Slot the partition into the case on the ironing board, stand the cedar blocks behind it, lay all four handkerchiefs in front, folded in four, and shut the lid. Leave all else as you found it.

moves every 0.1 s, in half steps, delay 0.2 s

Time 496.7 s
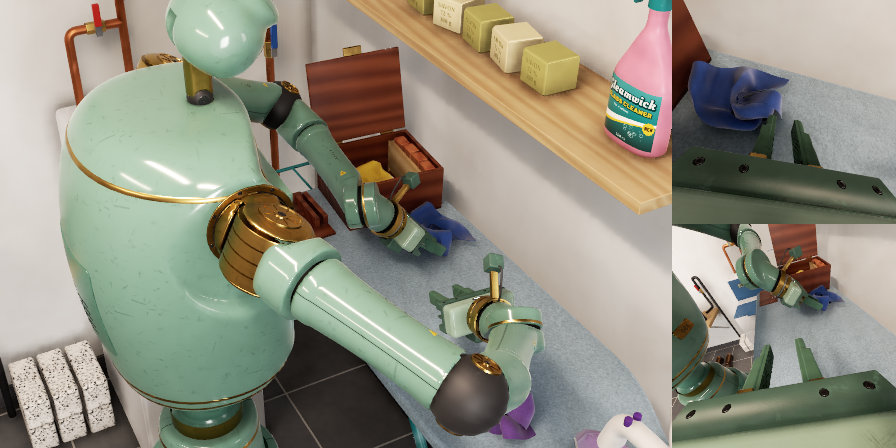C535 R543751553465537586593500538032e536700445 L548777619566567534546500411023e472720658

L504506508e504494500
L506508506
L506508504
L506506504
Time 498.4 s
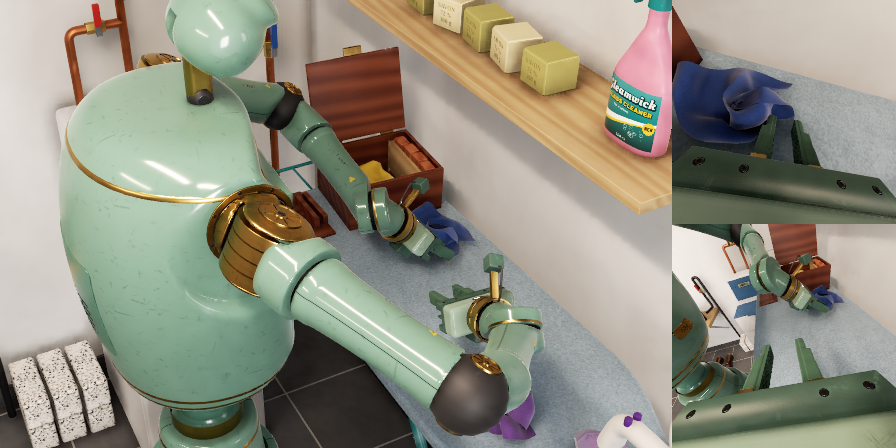C535 R543751553465537586593500538032e536700445 L552782623566567534546500411023e473720657

L488472488496496506500e508486504
L498474494494494512500
L508474498490492516503
L514472500489488520500
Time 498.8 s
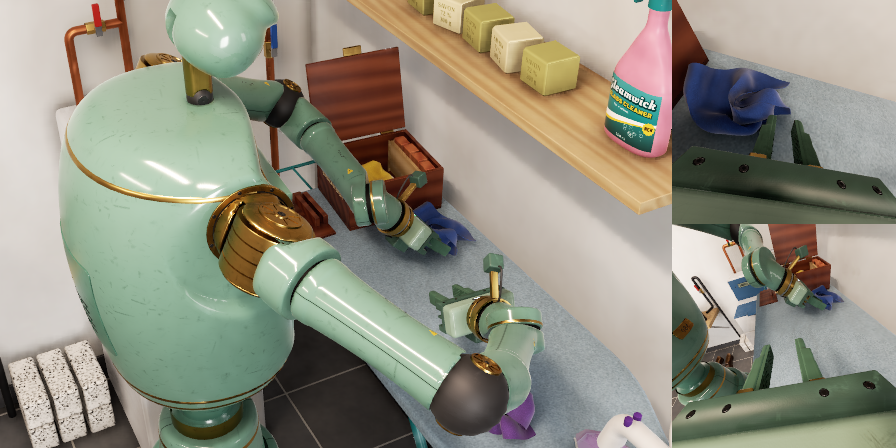C535 R543751553465537586593500538032e536700445 L550777620564569534547500412023e473719658

L514468500487488522500
L514466498485488524500
L516466500485486526503
L520476505483484526500
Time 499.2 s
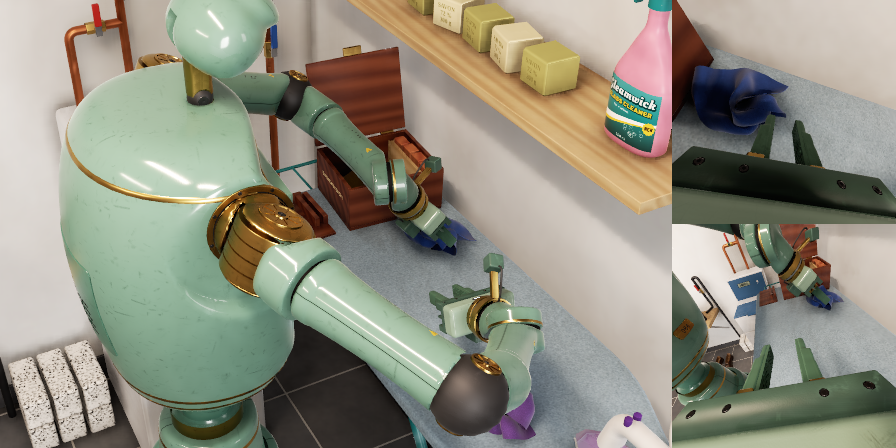C535 R543751553465537586593500538032e536700445 L552771620551580532553500415026e478714657

L524486513481482525500
L526494517481482523500
L527496519481484521504
L525496519483484520500
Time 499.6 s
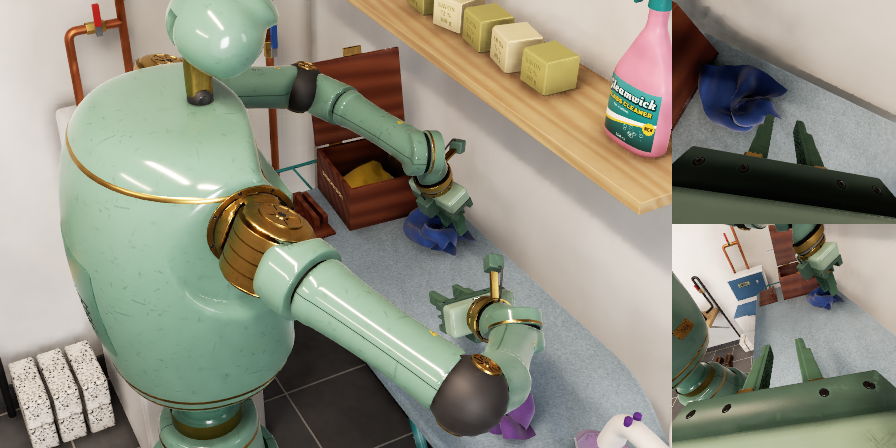C535 R543751553465537586593500538032e536700445 L556766621531592525563500422029e484708653

L522496517482484518500
L520500517484486516500
L519506520484488514500
L517512520486488512500
